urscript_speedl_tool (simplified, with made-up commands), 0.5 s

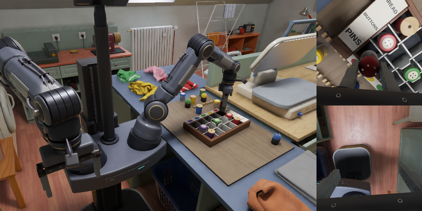R -195 461 402, 0 100 0, -84 0 -55, 110. L 409 619 1145, 0 100 0, -14 0 -99, 38. Base. Camera 1598, 2 50 87, 100 -4 0

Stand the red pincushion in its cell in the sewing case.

right: speedl(in_tool([0.000, 0.001, 0.000, 0.00, 0.00, 0.00]), a=5)
right: rq_move(0)
left: speedl(in_tool([-0.001, -0.001, 0.096, 0.00, 0.00, 0.00]), a=5)
left: rq_move(182)
set_base([0.000, 0.000, 0.000])
